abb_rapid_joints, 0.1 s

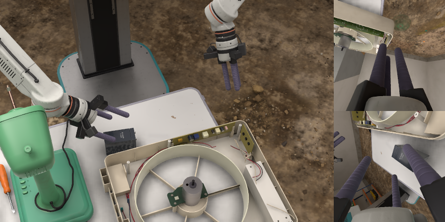R joints 117 45 36 92 6 -44 127, 666 -158 140, 14 74 -66, 80 -48 -36, 85. L joints 102 58 72 116 36 74 -104, 681 242 178, 61 2 -79, -38 88 -27, 24. Torso joints 647. Camera 1512 -352 1353, -55 24 -80, 36 93 3
T_ROB_R: MoveAbsJ [117.2,44.6,35.6,92.1,6.5,-44.4,126.9], vmax, fine, tool0;
T_ROB_R: g_MoveTo 85.0;
T_ROB_L: MoveAbsJ [101.5,58.3,72.1,115.9,35.6,74.2,-104.4], vmax, fine, tool0;
T_ROB_L: g_MoveTo 24.4;
Set_torso [646.8];

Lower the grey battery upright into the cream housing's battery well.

T_ROB_R: MoveAbsJ [115.7,43.7,35.7,91.0,6.9,-44.3,126.4], vmax, fine, tool0;
T_ROB_L: MoveAbsJ [102.1,62.1,71.4,118.9,32.7,72.8,-103.5], vmax, fine, tool0;
